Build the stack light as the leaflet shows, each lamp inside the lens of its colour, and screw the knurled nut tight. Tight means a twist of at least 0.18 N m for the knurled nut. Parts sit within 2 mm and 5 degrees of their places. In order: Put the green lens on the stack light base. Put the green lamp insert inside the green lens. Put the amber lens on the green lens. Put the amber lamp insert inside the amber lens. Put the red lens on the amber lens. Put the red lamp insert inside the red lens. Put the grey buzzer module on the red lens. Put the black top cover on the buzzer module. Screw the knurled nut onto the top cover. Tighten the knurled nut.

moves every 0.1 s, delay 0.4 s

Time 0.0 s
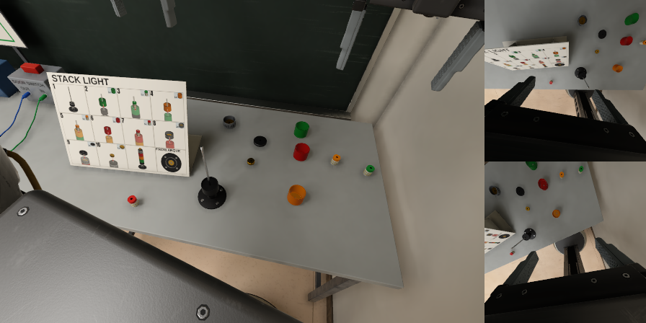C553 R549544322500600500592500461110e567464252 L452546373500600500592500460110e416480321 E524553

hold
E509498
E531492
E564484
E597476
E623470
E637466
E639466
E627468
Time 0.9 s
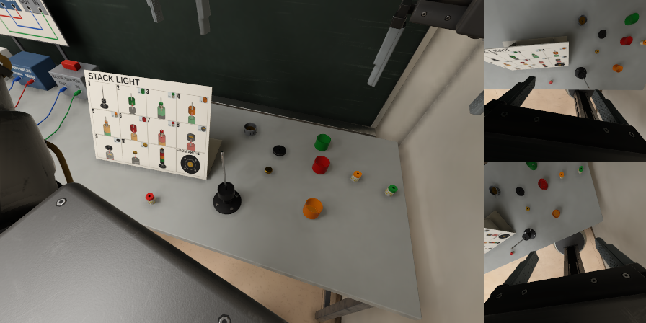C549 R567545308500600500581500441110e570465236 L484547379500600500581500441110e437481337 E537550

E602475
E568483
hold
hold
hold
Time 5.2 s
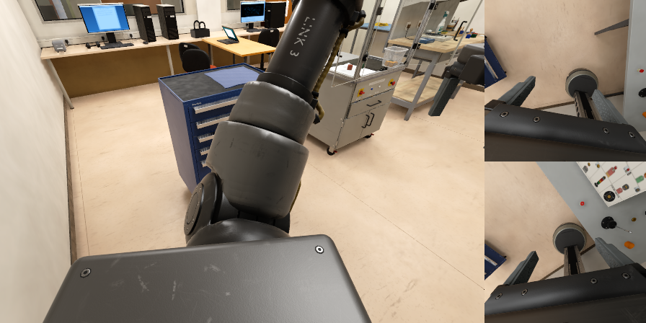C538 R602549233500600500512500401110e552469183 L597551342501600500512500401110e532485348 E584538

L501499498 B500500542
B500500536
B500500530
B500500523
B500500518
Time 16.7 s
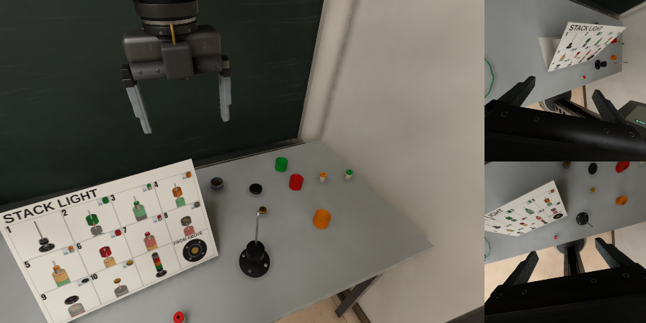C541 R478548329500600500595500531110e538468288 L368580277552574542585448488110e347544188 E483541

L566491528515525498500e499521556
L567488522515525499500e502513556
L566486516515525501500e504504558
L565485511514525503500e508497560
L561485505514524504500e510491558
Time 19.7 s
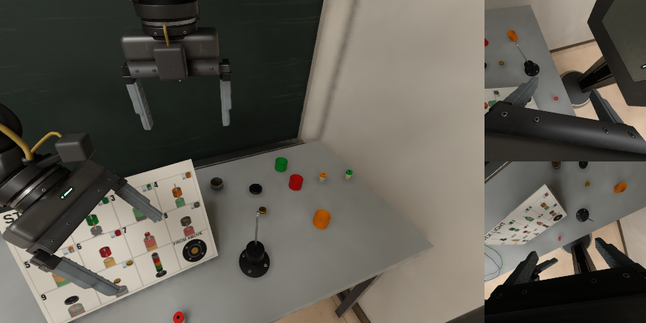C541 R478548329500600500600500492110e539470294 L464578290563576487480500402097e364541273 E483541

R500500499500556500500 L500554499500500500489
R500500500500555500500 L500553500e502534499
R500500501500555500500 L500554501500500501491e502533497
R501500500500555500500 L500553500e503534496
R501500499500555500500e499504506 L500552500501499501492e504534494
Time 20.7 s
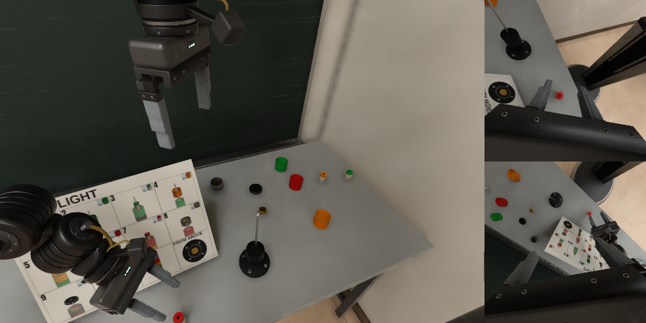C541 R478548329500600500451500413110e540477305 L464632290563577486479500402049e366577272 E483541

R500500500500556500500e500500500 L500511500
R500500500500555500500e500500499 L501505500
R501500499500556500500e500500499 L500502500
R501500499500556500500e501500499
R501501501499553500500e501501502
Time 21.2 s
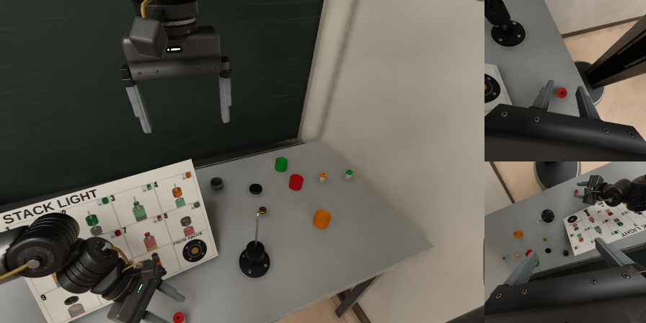C541 R478548329500600500400500494110e540477306 L464647290563577486479500402044e367585270 E483541

R504506506499537501500
R508514513498520502495
R515523523497513504500
R520531531497514506492
R522535535497516507500
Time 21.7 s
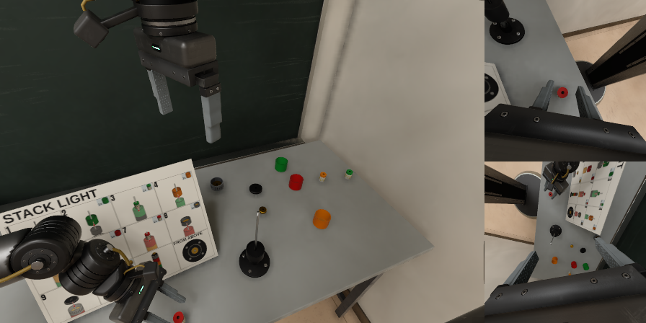C541 R478548329500600500437500578110e540478307 L464648290563577486479500402044e367585270 E483541

R522536535497517507497
R522536535498517507500
R522537536498518507497e535530525
R522536536499518508500
R523536537499518508496
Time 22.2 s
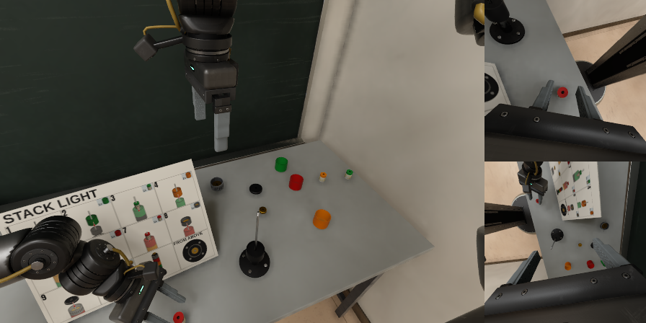C541 R486562342491599496461500592099e555490324 L464648290563577486479500402044e367585270 E483541

R523537537500517508500
R522536537500517507497
R522537537501518507500
R522536538501518507497
R522536538502518508500e526531507
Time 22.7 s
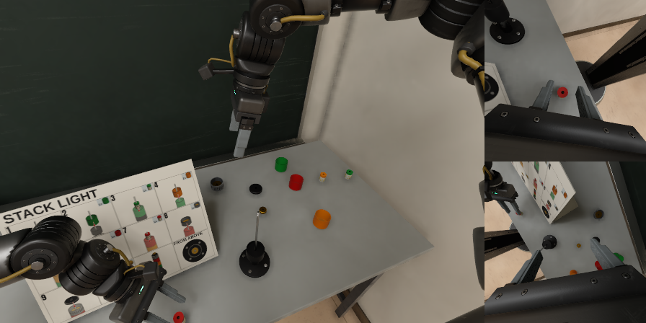C541 R497581362476597498492500600092e572507336 L464648290563577487479500402044e367585270 E483541

R523536538502517508497
R524536538503517508500
R523536539503518507496
R523536539504518507500
R523535539504518507497
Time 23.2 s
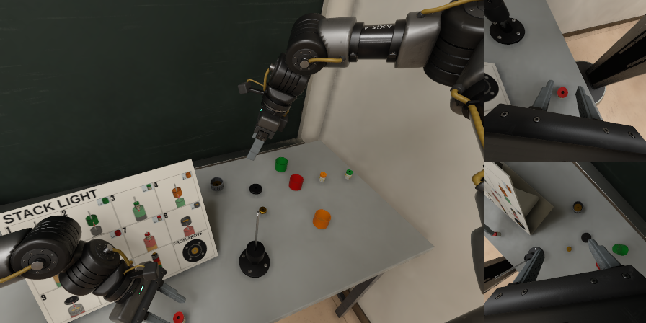C541 R509600381465593508523501597083e585524341 L464648290563577487479500402044e367585270 E483541

R524535539505518506500
R523535539505518506497e507528501
R523535539506517506500
R523535539506517506497
R522532537506516505500
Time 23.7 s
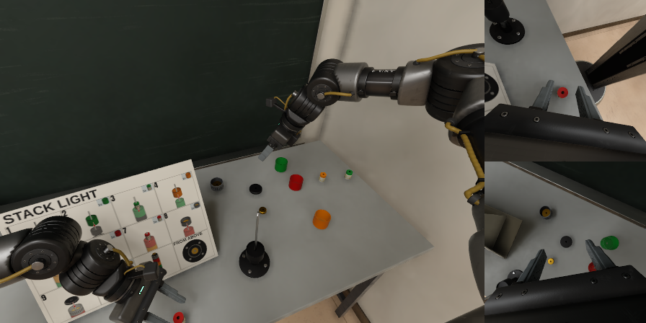C541 R521619401459588525553501585076e593542343 L464648290563577486479500402044e367585270 E483541

R521530534506515504500
R517524528505513503500
R512518522504510503500
R507511515503506502500
R504507509502504501497
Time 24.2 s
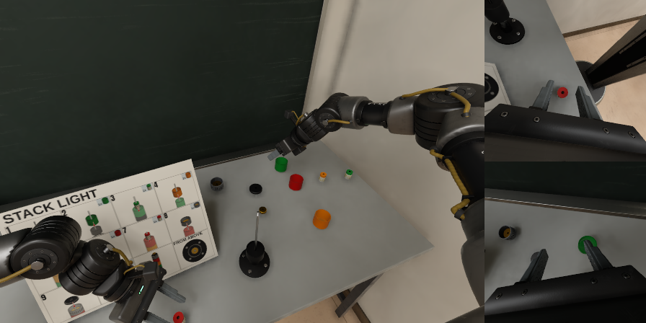C541 R533637421461581544575500566070e593557343 L464648290563577487479500402044e367585270 E483541

R501503504502502501497
hold
hold
hold
hold
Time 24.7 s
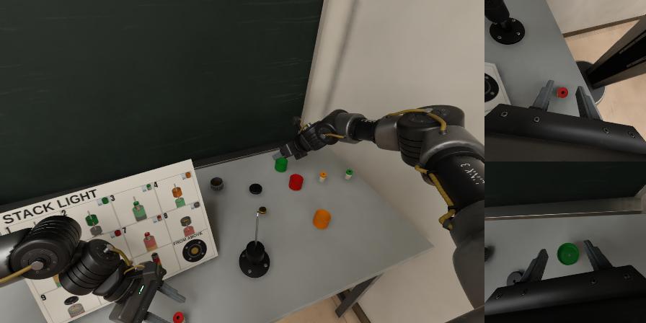C541 R538645430465577553584500555068e591564344 L464648290563577486479500402044e367585270 E483541

hold
R500508500
R500517499
R499524499
R499524500e490513501
R500518499e492509502
R500511499e496506500
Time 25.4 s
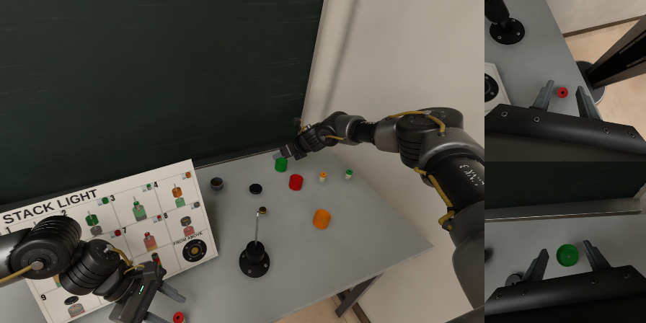C541 R538647430465576554584500555067e590566344 L464648290563577486479500402044e367585270 E483541

R500505499e498505501
Re499503501
hold
R500500500500500499493
hold
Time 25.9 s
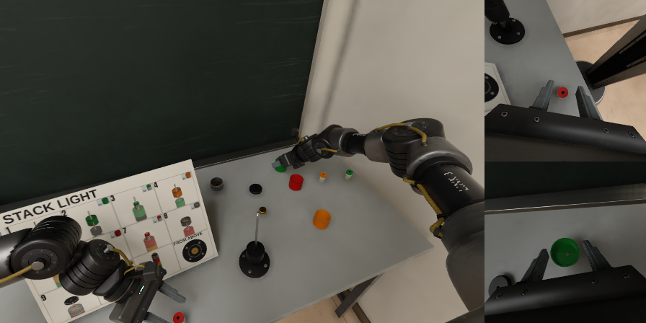C541 R538657430465576554584500555067e587571344 L464648290563577486479500402044e367585270 E483541

R500499500500500500493
R500499500500500500493
R500500499500500500493
R500500499500500500493
R500500500499500500493
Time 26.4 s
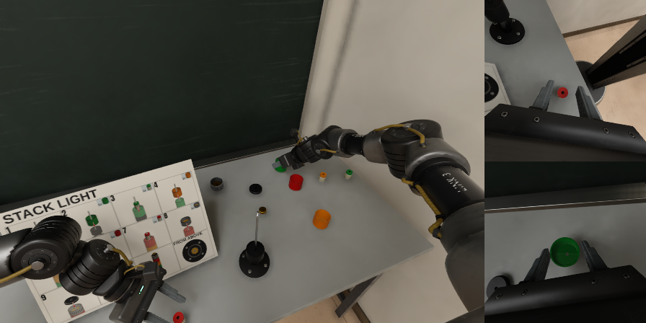C541 R538657430465577554584500555056e587571344 L464648290563577486479500402044e367585270 E483541

R500500500
R500500500500500500493
hold
hold
hold
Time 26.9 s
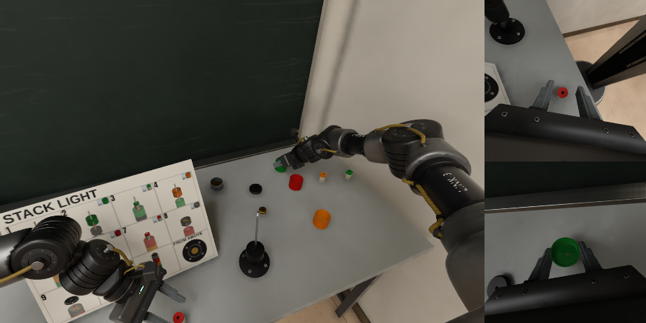C541 R538657430465577553584500555049e586571344 L464648290563577486479500402044e367585270 E483541

R500490500
R499478498500499500500
R496463491500496500500
R493456480500491500500
R489458470500486500500e527469493
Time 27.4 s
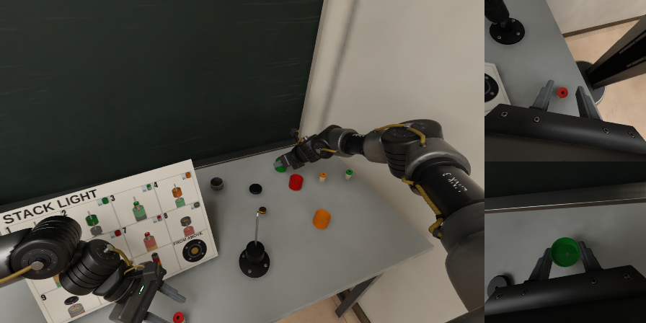C541 R538656429465577554584500555049e587570344 L464648290563577486479500402044e367585270 E483541

R486466461499482500500e526472491
R484471458499480501500e525477490
R484472457499479501500e523478489
R484471456500479500500
R485472455500479500500
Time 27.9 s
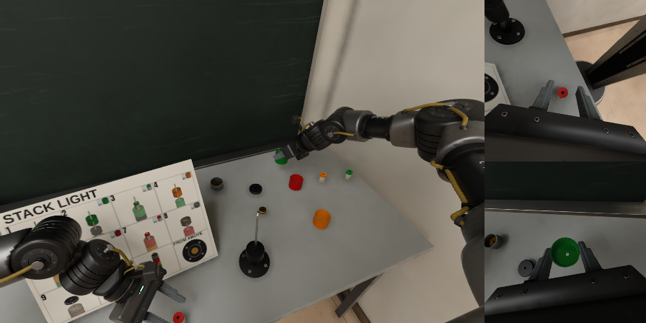C541 R534636418456577547573499568049e599556341 L464648290563577486479500402044e367585270 E483541

R485472456499480500500
R485472456499480500500
R485472456499480500500e509480492
R486472456500479500500
R486471456500479500500
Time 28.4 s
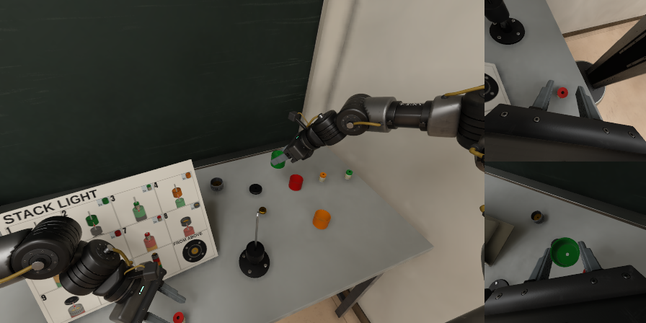C541 R526622396443577529544499590049e609547336 L464648290563577486479500402044e367586270 E483541

R486471456499479500500
R486471456499480500500
R486472456499480500500
R486473454499479500500e498481497
R486476454499479500500
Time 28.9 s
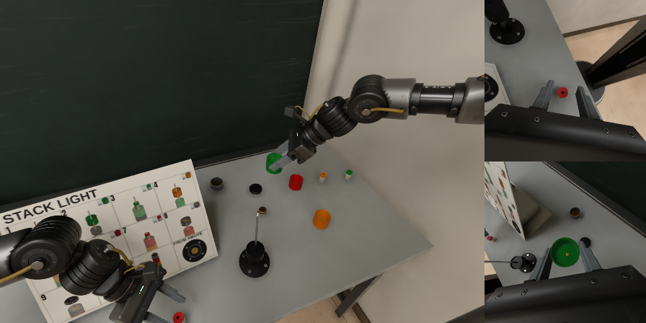C541 R520608374436577507510499599049e613538332 L464648290563577486479500402044e367585270 E483541

R486480453500479500500
R486483453500480500500
R488488455499481500500
R488491457499482500500e489490504
R490496464499485500500e490491504
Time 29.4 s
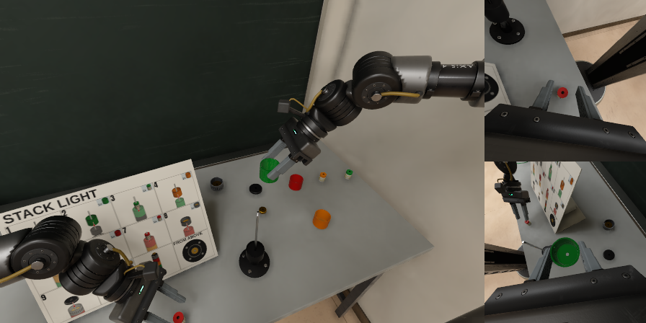C541 R513595351438577484475499597049e612530331 L464648290563577486479500402044e367585270 E483541

R492498471499489500500
R495499480500492500500
R497499488500495501500
hold
R499500498
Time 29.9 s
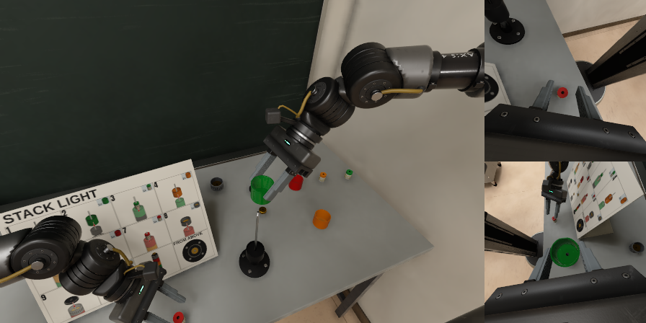C541 R508591331445577467449500586049e607525332 L464648290563577486479500402044e367585270 E483541

hold
hold
hold
R500508500
R499516499
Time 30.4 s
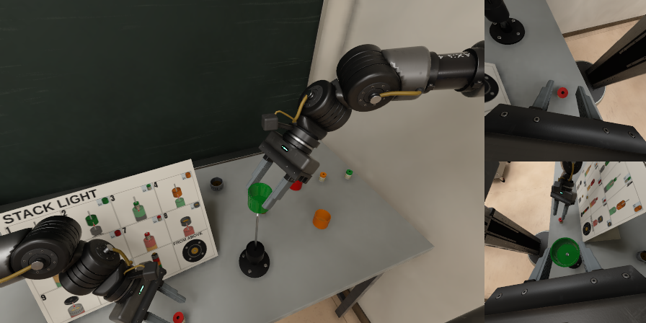C541 R507591327446576465445500584049e606525333 L464648290563577486479500402044e367585270 E483541

R499518499
R500517500
R500519500
R500524499
R500532500e494515507
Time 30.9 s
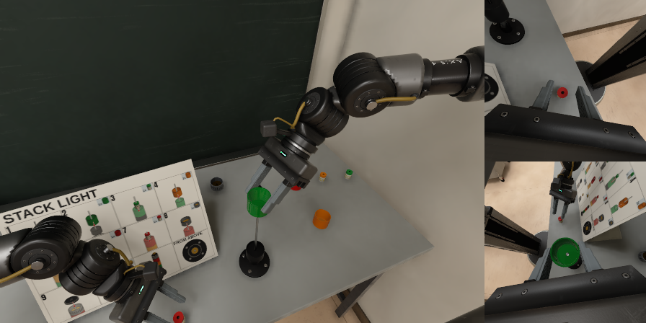C541 R507596327446576465445500584049e605528334 L464648290563577486479500402044e367585270 E483541

R500540500e493519508
R500544500
R500545500
R501543500
R501540500
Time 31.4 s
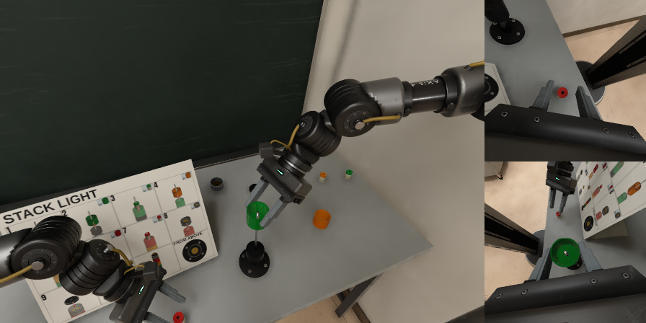C541 R507611327446576465445500584049e603535337 L464648290563577487479500402044e367585270 E483541

R500534500e491517505
R500527499e494513504
R500517500
R500510500
R500505500
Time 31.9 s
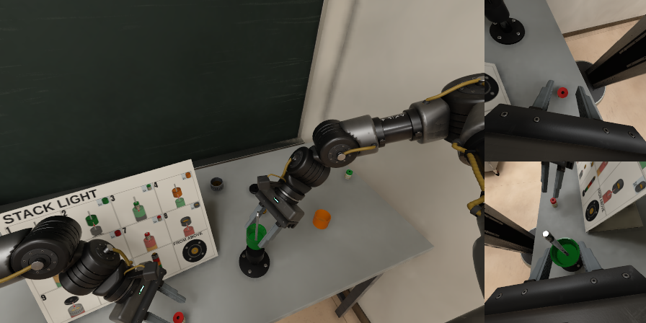C541 R507633327446576465445500584049e599548341 L464648290563577486479500402044e367585270 E483541

hold
hold
hold
R501500500
R501501500500501499500
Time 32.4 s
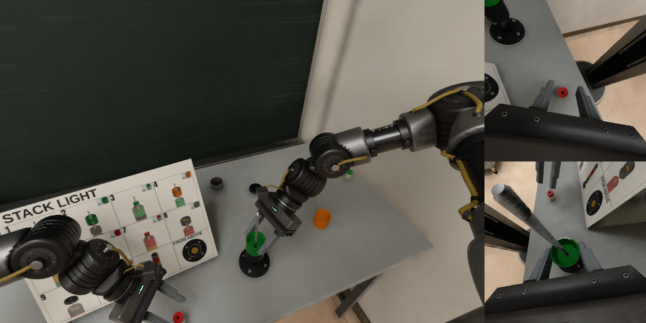C541 R507637327446576465445500584049e598551341 L464647290563577486479500402044e367585270 E483541

R500502500500507499500
R500502500500513500500
R500503500500516501500
R500502501500516501500
R500502501500510500500
hold
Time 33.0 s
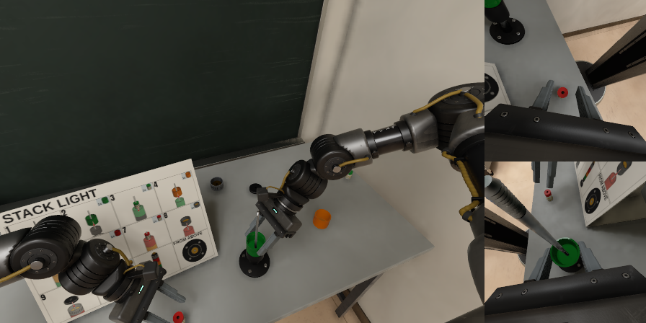C541 R507638327444577470453500588049e600552340 L464647290563577486479500402044e368585270 E483541

hold
R500500500500500500517
hold
hold
hold
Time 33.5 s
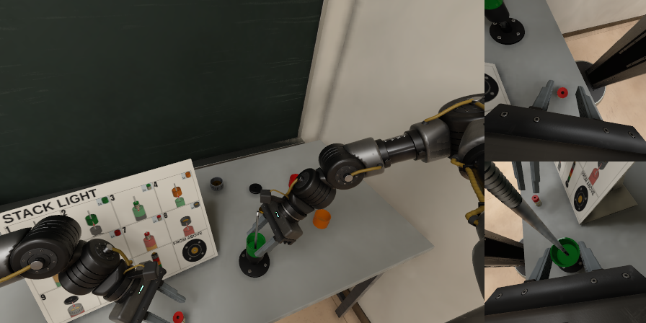C541 R507638328439576479467500594049e604555339 L464647290563577486479500402044e367585270 E483541

hold
hold
R509497502
R519492506
R530488512500502500500
R536488516500505499497e533488480
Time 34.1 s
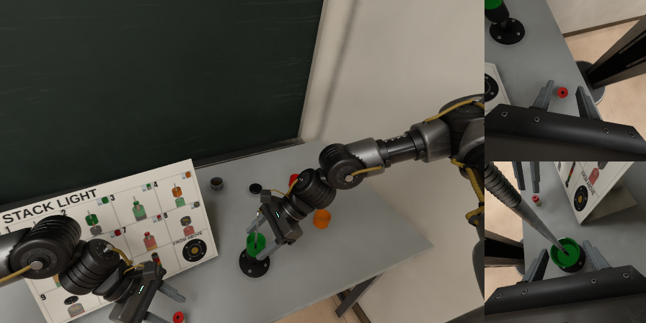C541 R507638328439576479467500594066e604555339 L464647290563577486479500402044e367585270 E483541

R536493522500510500500e531493477
R533499527500514500500e527497478
R530504531500517500500e524504479
R529505531500519500497e522504480
R529505532500519500500e520506481
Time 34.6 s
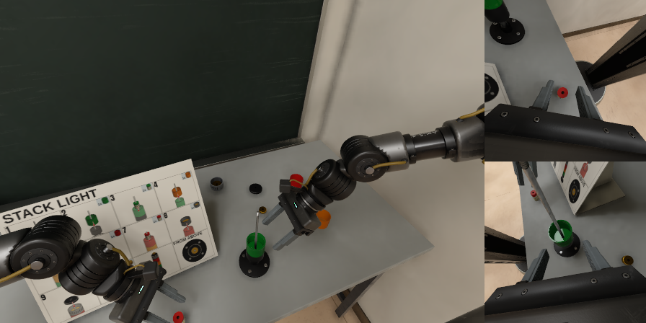C541 R521634335438577483474500597063e617551330 L464648290563577486479500402044e367585270 E483541

R530505531500519500500e517504482
R530506531500519499500
R529505531501519499497
R529505531501519500500 L500500500
R531505531500519500500
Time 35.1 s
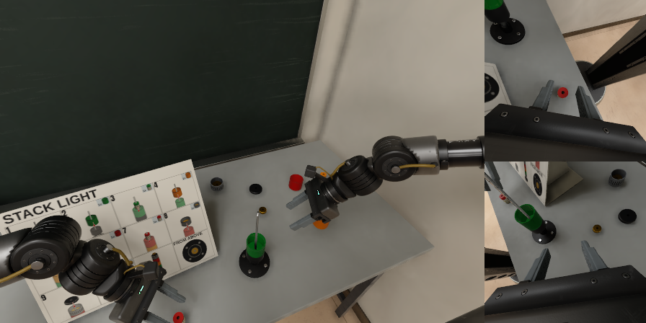C541 R536637351436576504506500600060e629553320 L464648290563577486479500402044e367585270 E483541

R531505531500519500500
R531505531500519500496
R531505530500519500500
R531505530501519500500e503500497
R531505531501519499500
